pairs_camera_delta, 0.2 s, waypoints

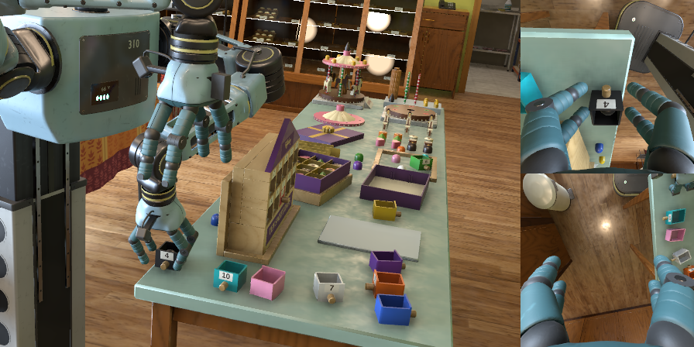R -95 -16 866, -9 94 32, 49 -24 84, 112, tips 19 -66 131, 19 66 131, -19 66 131, -19 -66 131. L -179 151 1229, -1 82 57, -97 -16 20, 48, tips 19 32 131, 19 -32 131, -19 -32 131, -19 32 131. Base. Camera 582, 9 -94 -32

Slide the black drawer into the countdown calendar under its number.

R: position x=+0 y=+0 z=+0 rotation rx=-0.1 ry=+0.0 rz=+0.0 index index_x=+0 index_y=+0 index_z=+0 middle middle_x=+0 middle_y=+0 middle_z=+0 | L: position x=-1 y=+9 z=-1 rotation rx=-0.4 ry=+0.0 rz=+0.0 grip=-10 thumb thumb_x=+0 thumb_y=-6 thumb_z=+0 index index_x=+0 index_y=+5 index_z=+0 middle middle_x=+0 middle_y=+5 middle_z=+0 ring ring_x=+0 ring_y=-5 ring_z=+0 | base forward=+0 left=+0 turn_left=+0.0
